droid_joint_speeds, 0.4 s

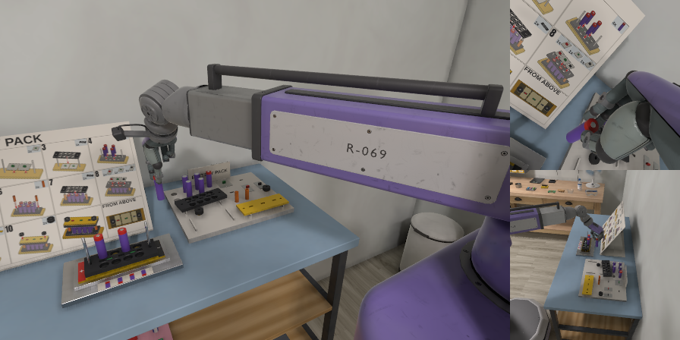R joints -27 90 110 -21 -58 35, 687 283 989, 0 -1 -100, 100 -4 0, 10, tips 15 35 122, 24 60 122, 7 60 123, -8 29 65, -16 31 56. Torso joints 691. Base. Camera -9 409 1317, 79 -45 -42, -50 -87 0

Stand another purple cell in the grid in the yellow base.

[-0.40, 0.03, -0.002, -0.20, -0.19, 0.40, 1.00, 0.000, 0.000, 0.000, 0.000, 0.000, 0.000, 0.000, 0.000, 0.000, 0.000, 0.000, 0.000, 0.000, 0.000, 0.000, 0.000, 0.000, 0.000, 0.000]
